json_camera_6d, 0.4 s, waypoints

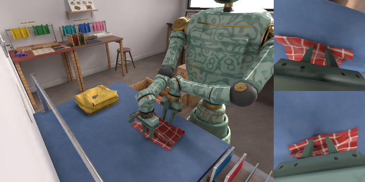R 55 210 813, 8 85 53, -65 -36 67, 39. L 164 158 892, -19 93 32, 65 37 -67, 38. Base. Camera 1376, -4 -87 -50
{"right": {"position": [0.055, 0.210, 0.813], "rotation": [-0.758, 0.393, -0.521, -0.648, -0.358, 0.673], "gripper": 0.039}, "left": {"position": [0.164, 0.158, 0.892], "rotation": [0.737, -0.083, 0.671, 0.648, 0.368, -0.667], "gripper": 0.038}, "base": [0.000, 0.000, 0.000]}

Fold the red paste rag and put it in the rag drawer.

{"right": {"position": [0.055, 0.220, 0.818], "rotation": [-0.758, 0.390, -0.523, -0.648, -0.358, 0.672], "gripper": 0.039}, "left": {"position": [0.163, 0.164, 0.898], "rotation": [0.737, -0.082, 0.671, 0.648, 0.370, -0.666], "gripper": 0.038}, "base": [0.000, 0.000, 0.000]}
